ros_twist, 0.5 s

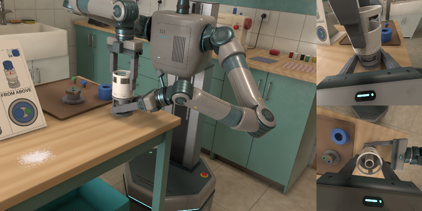R 571 60 118, 0 0 -100, 3 100 0, 80. L 572 53 26, 17 -90 -41, -98 -18 0, 83. Base. Camera 1387 708 473, -79 -47 -38, -54 84 8

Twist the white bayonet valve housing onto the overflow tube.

right_twist: {linear: {x: 0.001, y: 0.000, z: 0.000}, angular: {x: -0.01, y: 0.00, z: -1.44}}
right_gripper: {position: 0.070}
left_twist: {linear: {x: 0.000, y: 0.000, z: 0.000}, angular: {x: 0.00, y: 0.00, z: 0.00}}
left_gripper: {position: 0.073}
cmd_vel: {linear: {x: 0.000, y: 0.000}, angular: {z: 0.000}}
